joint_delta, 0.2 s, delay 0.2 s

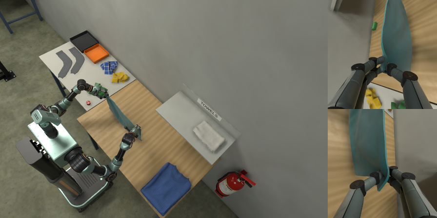R joints 16 17 123 34 -91 10, 568 -208 267, 65 34 -68, 72 1 70, 0, tips 0 -4 146, 12 6 147, -12 6 147. L joints 19 23 118 53 -86 11, 571 190 284, 56 -54 -62, -74 -1 -67, 0, tips 0 8 146, 12 -2 146, -12 0 146. Torso joints 751. Base. Camera 58 -807 1944, 41 30 -86, 71 -69 10

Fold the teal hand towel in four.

R471554581540480564500t500535474i500471482m500473483 L466568584546510573500t500467476i500525485m500525484 B500500500
